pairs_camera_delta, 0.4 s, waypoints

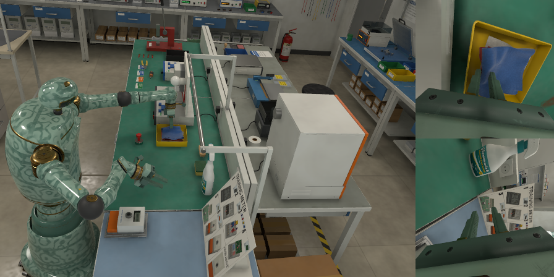R -211 209 1630, 81 41 43, 58 -69 -44, 30. L -232 -83 2228, 0 91 42, 11 41 -90, 19. Base. Camera 2107, 9 -81 -58

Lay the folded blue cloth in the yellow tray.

R: position x=+1 y=+0 z=+1 rotation rx=+0.0 ry=-0.1 rz=+0.2 | L: position x=-1 y=-15 z=+4 rotation rx=+4.2 ry=+0.2 rz=-0.2 grip=+3 | base forward=+0 left=+0 turn_left=+0.0
